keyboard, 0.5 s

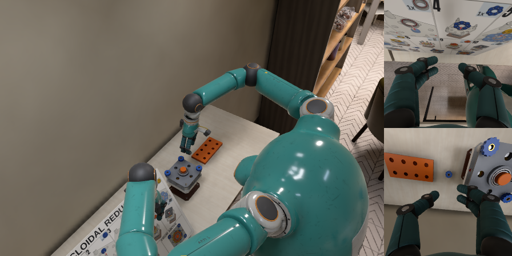R -30 940 885, -6 100 2, -41 -1 -91, 34, tips 0 -26 145, 12 25 146, -12 25 147. L -139 864 490, 1 100 0, 58 -1 81, 39, tips 0 29 145, 12 -27 147, -12 -27 147. Base. Camera 1082, -2 69 73, 100 2 0

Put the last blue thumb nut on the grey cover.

R> d1 f19 w1 q38 j1 x1
